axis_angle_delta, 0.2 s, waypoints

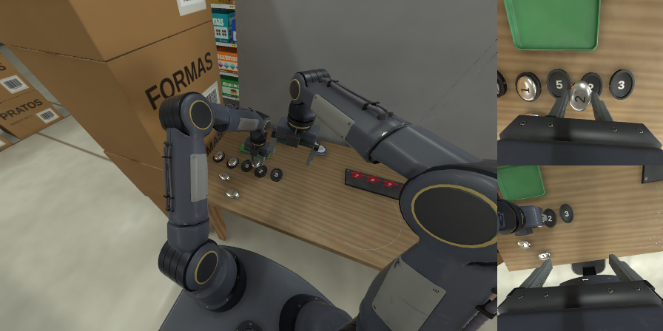R 441 68 1105, 0 0 -100, 0 -100 0, 110. L 536 221 907, 0 0 -100, -2 -100 0, 43. Camera 43 34 1501, 58 27 -77, 42 -91 0

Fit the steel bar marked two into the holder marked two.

right position: 0.0 0.0 0.0; rotation: 0.74 -0.67 0.04 0.1
left position: -0.1 -2.4 -0.1; rotation: -0.01 0.02 -1.00 3.5; gripper: 3.4
